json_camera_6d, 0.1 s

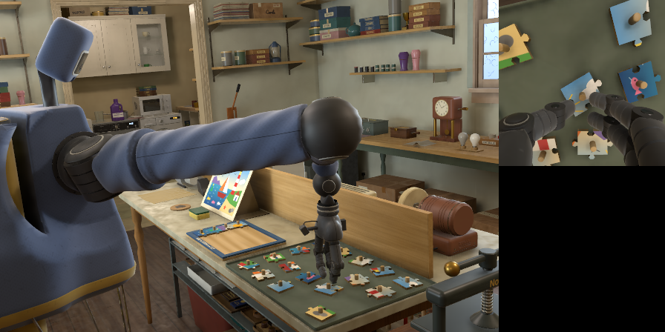R 231 303 1448, 7 97 21, -22 -19 96, 17, tips 0 -20 177, 15 19 178, -15 19 178. Base. Camera 656, -8 -98 -20
{"arm": {"position": [0.231, 0.303, 1.448], "rotation": [-0.973, 0.116, -0.197, -0.217, -0.192, 0.957], "gripper": 0.017, "thumb": [0.000, -0.020, 0.177], "index": [0.015, 0.019, 0.178], "middle": [-0.015, 0.019, 0.178]}, "base": [0.000, 0.000, 0.000]}

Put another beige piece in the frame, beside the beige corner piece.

{"arm": {"position": [0.231, 0.312, 1.448], "rotation": [-0.972, 0.112, -0.207, -0.225, -0.184, 0.957], "gripper": 0.017, "thumb": [0.000, -0.021, 0.176], "index": [0.015, 0.019, 0.178], "middle": [-0.015, 0.019, 0.178]}, "base": [0.000, 0.000, 0.000]}
